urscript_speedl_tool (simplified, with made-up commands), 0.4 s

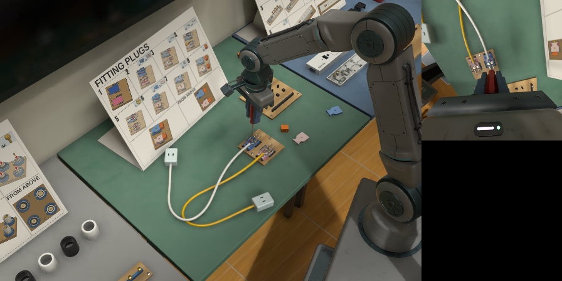R 94 1053 989, 0 100 0, -56 0 83, 20. Base. Camera 1932, -2 76 65, 100 2 0

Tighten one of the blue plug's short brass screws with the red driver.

speedl(in_tool([0.001, 0.002, 0.002, 0.01, 0.00, -0.33]), a=5)
rq_move(221)
set_base([0.000, 0.000, 0.000])
